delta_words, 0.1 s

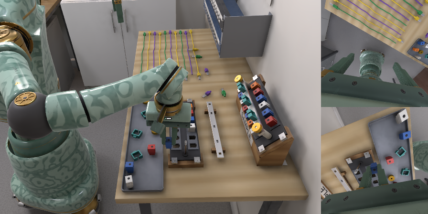R 1 551 479, -2 100 0, -100 -2 10, 16. L -183 398 1004, 0 100 0, 27 0 -96, 110. Camera 625, -3 67 75, 100 4 0

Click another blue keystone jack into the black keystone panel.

R right 22 away 16 cw 27 tipright 1 close 16 L right 0
